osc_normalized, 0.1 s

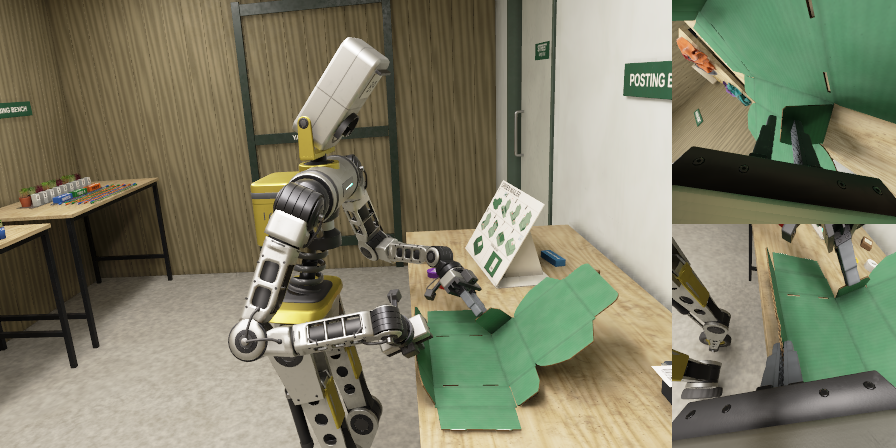R 284 -141 859, 21 75 -63, 90 11 43, 3. L 431 18 877, 53 -70 -48, 52 71 -47, 22. Base. Camera 420 -1305 1476, -25 93 -25, 97 24 -8

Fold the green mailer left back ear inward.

[0.000, 0.000, 0.000, 0.000, 0.000, 0.000, 1.00, -0.031, 0.138, 0.012, 0.004, 0.010, -0.012, 0.67, 0.000, 0.000, 0.000]
